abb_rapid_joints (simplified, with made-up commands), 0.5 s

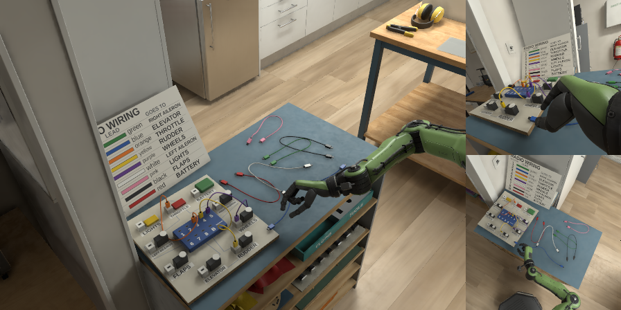R joints -15 63 121 -49 124, 524 -388 953, 73 29 -62, 51 -84 20, 8, tips 15 30 124, 15 63 125, 7 44 75, -10 40 66. Torso joints 667. Base. Camera 870 422 1941, -17 -73 -66, -96 26 -4
MoveAbsJ [-14.9,63.4,121.2,-48.7,123.6], v10, fine, tool0;
g_MoveTo 8.5;
Set_thumb [15.1,30.1,124.3];
Set_index [15.2,63.1,125.2];
Set_middle [6.6,44.0,74.8];
Set_ring [-9.9,40.3,66.1];
Set_torso [667.3];
Set_base [0.0,0.0,0.0];

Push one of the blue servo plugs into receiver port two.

MoveAbsJ [-17.4,64.4,110.1,-30.0,128.7], v150, fine, tool0;
g_MoveTo 8.8;
Set_thumb [15.1,30.4,124.3];
Set_index [15.1,63.5,125.3];
Set_middle [6.6,43.9,74.7];
Set_ring [-9.9,40.3,66.2];
